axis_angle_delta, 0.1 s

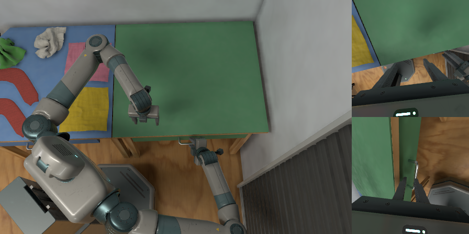R 558 -156 775, 21 55 -81, -62 -57 -54, 27. L 433 37 974, 0 0 -100, 66 -75 0, 90. Base. Camera 190 -387 2357, 24 23 -94, 70 -71 1

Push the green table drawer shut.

right position: -1.7 -2.5 2.1; rotation: 0.80 0.61 0.04 0.1; gripper: 4.0
left position: 0.0 0.0 0.0
base: 0.0 0.0 0.0
